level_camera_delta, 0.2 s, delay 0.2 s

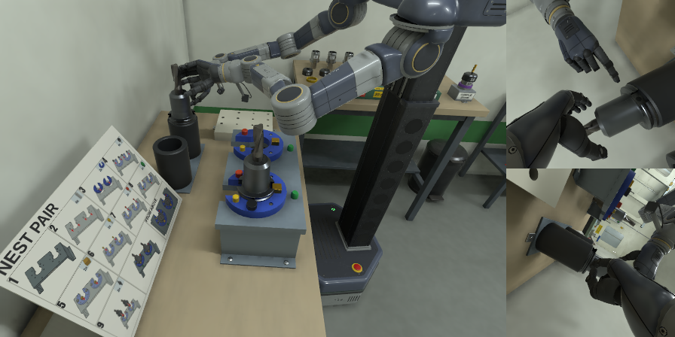R -244 471 997, -87 17 -45, 46 0 -89, 0, tips 33 78 95, 29 110 121, 5 40 63, -10 38 59, -22 37 55. L -217 394 881, -85 27 -45, 46 0 -89, 84, tips 15 3 125, 21 -96 125, 4 -96 125, -12 -97 122, -28 -96 107. Base. Camera 656, 2 64 77, 100 -3 0

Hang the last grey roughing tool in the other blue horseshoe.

R499510497500500500500t500500500i500500500m500500500r499500500l500499501 L459537480500501500501t500500500i500499500m500500500r500500500l500499500 B500500500
